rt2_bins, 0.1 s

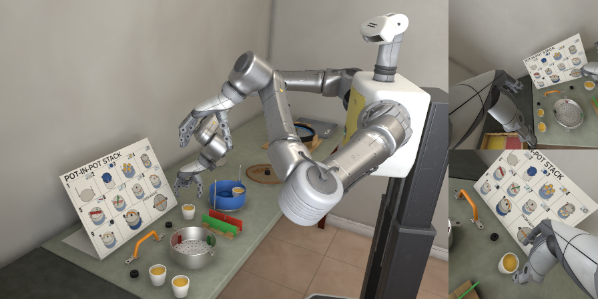R 683 -10 99, 0 -1 -100, 100 -1 0, 43, tips 12 10 134, 16 91 135, 6 47 80, -11 43 71. L 561 289 443, 0 0 -100, -100 0 0, 104, tips 9 10 133, 25 -112 135, 6 -113 135, -11 -113 131. Base. Camera 404 1230 822, 11 -92 -39, -99 -13 4

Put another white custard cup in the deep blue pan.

0 128 128 123 127 128 129 149 128 128 128 128 128 128 128 128 128 128 128 128 128 128 128 128 128 128 0 128 128 128 128 128 128 128 128 128 128 128 128 128 128 128
